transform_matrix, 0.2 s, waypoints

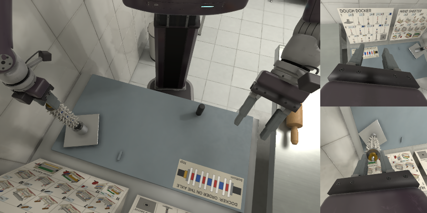R 454 -431 314, 1 0 -100, 25 97 0, 36. L 560 142 438, 63 -37 -68, -53 -85 -2, 53. Base. Camera 708 -70 849, -42 -1 -91, -3 100 1
right matrix: -0.968 0.252 0.006 0.454 0.252 0.968 0.002 -0.431 -0.005 0.003 -1.000 0.314; gripper: 0.036
left matrix: 0.576 -0.525 0.626 0.560 -0.370 -0.851 -0.374 0.142 0.729 -0.016 -0.684 0.438; gripper: 0.053
base: 0.000 0.000 0.000

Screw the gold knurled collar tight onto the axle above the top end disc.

right matrix: -0.968 0.253 0.006 0.454 0.253 0.968 0.000 -0.431 -0.006 0.002 -1.000 0.314; gripper: 0.017
left matrix: 0.577 -0.525 0.625 0.560 -0.364 -0.851 -0.378 0.142 0.731 -0.009 -0.682 0.438
base: 0.000 0.000 0.001
